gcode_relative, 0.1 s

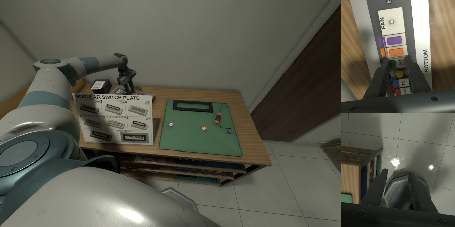R 405 -497 241, 0 0 -100, -94 -35 0, 44. L 612 626 73, 0 0 -100, -99 -12 0, 35. Base. Head 27 50. Camera 123 35 667, 57 29 -77, 45 -89 0

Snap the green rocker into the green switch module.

T1 G91 G1 X-0.3 Y-0.5 Z-0.1
T2 G91 G1 X-0.2 Y-0.3 Z-3.4 A0.0 B0.0 C0.0 S0.4
